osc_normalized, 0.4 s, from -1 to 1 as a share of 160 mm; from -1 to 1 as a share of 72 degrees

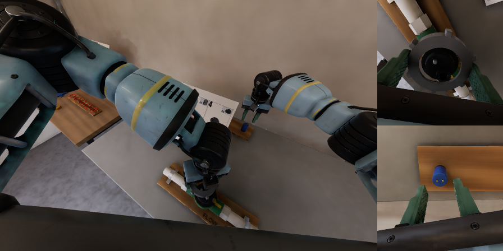R 657 -258 100, 0 0 -100, 30 95 -1, 40. L 322 -26 135, 0 0 -100, 31 -95 0, 87. Base. Head 5 48. Camera 182 7 553, 67 6 -74, 9 -100 0

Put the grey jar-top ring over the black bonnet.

[0.000, 0.000, 0.000, 0.000, 0.000, 0.000, 0.27, -0.097, -0.061, -0.044, 0.000, 0.000, 0.000, -0.40, 0.000, 0.000, 0.000, 0.000, 0.000]
